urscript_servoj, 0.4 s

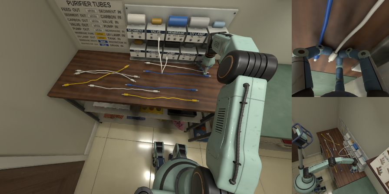R joints 10 47 54 -11 62 4, 639 -167 3, 6 -21 -98, 98 -15 10, 12, tips 0 -30 132, 5 1 135, -6 0 135. Torso joints 173. Base. Head 6 60. Camera 44 217 565, 49 5 -87, 10 -100 0
servoj([0.1781, 0.8264, 0.9466, -0.1842, 1.0874, 0.0702])
rq_move(234)
set_thumb([0.000, -0.030, 0.132])
set_index([0.005, 0.001, 0.135])
set_middle([-0.006, 0.000, 0.135])
set_torso([0.173])
set_base([0.000, 0.000, 0.0000])
set_head([0.0982, 1.0518])

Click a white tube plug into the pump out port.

servoj([0.1790, 0.8327, 0.9566, -0.1871, 1.0675, 0.0726])
rq_move(214)
set_thumb([0.000, -0.013, 0.124])
set_index([-0.020, -0.012, 0.107])
set_middle([0.020, -0.011, 0.108])
set_base([0.000, 0.000, -0.0001])
set_head([0.0975, 1.0502])
